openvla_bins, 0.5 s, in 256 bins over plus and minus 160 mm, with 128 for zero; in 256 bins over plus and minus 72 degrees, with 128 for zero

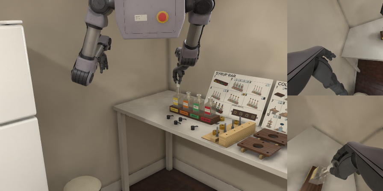R 236 -95 1959, 3 95 32, -50 -26 82, 12, tips 15 32 124, 22 60 125, 5 60 125, -12 42 56, -28 40 50. L -250 -162 1768, 3 96 29, -8 29 -95, 96, tips 15 12 123, 26 -105 124, 5 -106 125, -16 -106 122, -40 -102 103. Base. Camera 703, -4 -96 -29

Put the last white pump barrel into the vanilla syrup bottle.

129 154 136 128 128 128 1 128 128 128 128 128 128 128 128 128 128 128 128 128 128 128 128 128 128 128 128 128 255 128 128 128 128 128 128 128 128 128 128 128 128 128 128 128 128 128 128
